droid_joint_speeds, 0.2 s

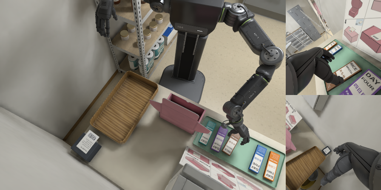R joints -10 138 39 84 123 -76 24, 486 -294 560, 0 0 -100, 100 0 0, 81, tips 13 -10 103, 18 89 104, 3 90 105, -11 90 102, -24 88 86. L joints 92 44 -117 74 54 -68 122, 641 391 93, 22 -3 -97, -31 -95 -4, 60, tips 13 -3 105, 17 -75 105, 4 -75 105, -10 -76 102, -23 -76 91. Torso joints 774. Base. Camera 1021 84 1162, -40 -21 -89, -33 94 -7

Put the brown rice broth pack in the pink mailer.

[0.00, 0.00, 0.00, 0.00, 0.00, 0.00, 0.00, 0.00, 0.000, 0.000, 0.000, 0.000, 0.000, 0.000, 0.000, 0.000, 0.000, 0.000, 0.000, 0.000, 0.000, 0.000, 0.000, -0.28, -0.07, -0.01, -0.22, -0.12, 0.23, 0.10, 0.26, 0.000, 0.000, 0.000, 0.000, 0.000, 0.000, 0.000, 0.000, 0.000, 0.000, 0.000, 0.000, 0.000, 0.000, 0.000, 0.000, 0.000, 0.000, 0.00]
